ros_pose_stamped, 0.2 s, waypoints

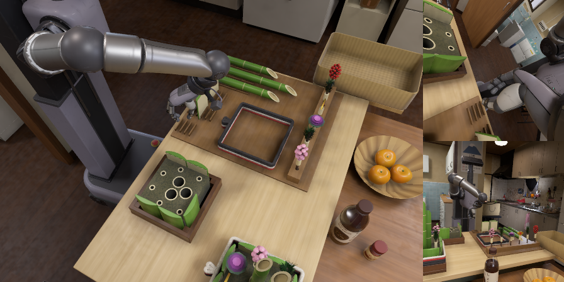R 429 -127 142, -1 -1 -100, -93 -36 1, 19, tips 12 24 104, 20 56 105, 5 55 105, -9 34 55. Base. Camera 720 -624 851, -22 52 -83, 94 33 -4
pose: {position: {x: 0.4286, y: -0.1270, z: 0.1424}, orientation: {x: 0.826, y: -0.564, z: -0.003, w: 0.005}}
gripper: {position: 0.0190}
thumb: {thumb_x: 0.0121, thumb_y: 0.0236, thumb_z: 0.1041}
index: {index_x: 0.0196, index_y: 0.0555, index_z: 0.1054}
middle: {middle_x: 0.0050, middle_y: 0.0550, middle_z: 0.1052}
ring: {ring_x: -0.0085, ring_y: 0.0339, ring_z: 0.0553}
base: {forward: 0.0000, left: 0.0000, turn_left: 0.000}

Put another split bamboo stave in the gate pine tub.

pose: {position: {x: 0.4285, y: -0.0657, z: 0.1431}, orientation: {x: 0.753, y: -0.657, z: -0.004, w: 0.000}}
thumb: {thumb_x: 0.0121, thumb_y: 0.0239, thumb_z: 0.1043}
index: {index_x: 0.0195, index_y: 0.0555, index_z: 0.1054}
middle: {middle_x: 0.0050, middle_y: 0.0545, middle_z: 0.1052}
ring: {ring_x: -0.0086, ring_y: 0.0339, ring_z: 0.0554}
